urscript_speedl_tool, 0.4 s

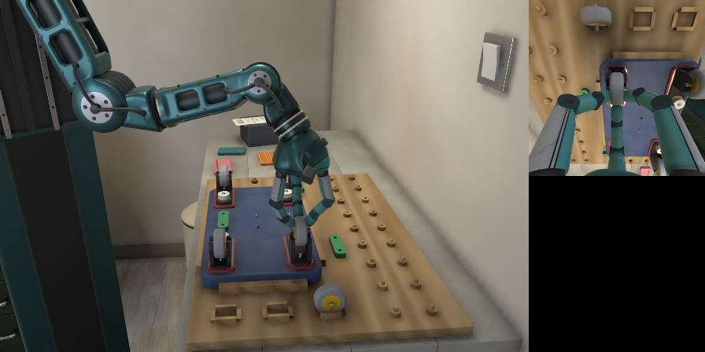R 57 389 717, 0 100 0, -90 0 44, 17, tips 0 -18 151, 15 9 151, -12 7 150. Base. Camera 1323, -1 40 92, 100 1 0

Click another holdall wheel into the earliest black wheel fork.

speedl(in_tool([0.000, 0.002, 0.038, 0.00, 0.00, 0.00]), a=5)
rq_move(253)
set_thumb([0.000, 0.000, 0.000])
set_index([0.000, 0.000, 0.000])
set_middle([-0.003, 0.000, 0.001])
set_base([0.000, 0.000, 0.000])
